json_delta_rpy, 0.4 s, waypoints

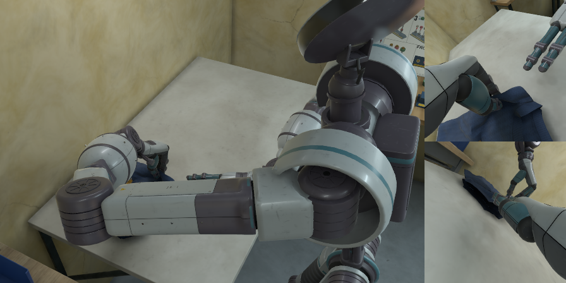R 399 -142 821, 44 2 -90, 86 29 43, 35, tips 72 128 92, 38 177 119, 7 190 125. L 616 -94 905, 0 -1 -100, 10 99 -1, 2, tips 21 -44 154, 29 -67 156, 6 -66 155. Base. Camera -29 789 1989, 33 -68 -66, -90 -43 -1

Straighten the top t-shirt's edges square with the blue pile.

{"right": {"position": {"x": 0.1, "y": -0.2, "z": 0.1}, "grip": 0.29, "thumb": {"thumb_x": 0.0, "thumb_y": 0.0, "thumb_z": 0.1}, "index": {"index_x": -0.4, "index_y": -0.1, "index_z": 0.1}, "middle": {"middle_x": -0.7, "middle_y": -0.4, "middle_z": 0.6}}, "left": {"position": {"x": -5.4, "y": -14.1, "z": -19.9}, "rotation": {"roll": -1.8, "pitch": 0.0, "yaw": 0.0}, "grip": 0.00, "thumb": {"thumb_x": 2.1, "thumb_y": -23.5, "thumb_z": -8.0}, "index": {"index_x": -0.2, "index_y": 15.6, "index_z": -6.2}, "middle": {"middle_x": 0.5, "middle_y": 6.4, "middle_z": -3.1}}}
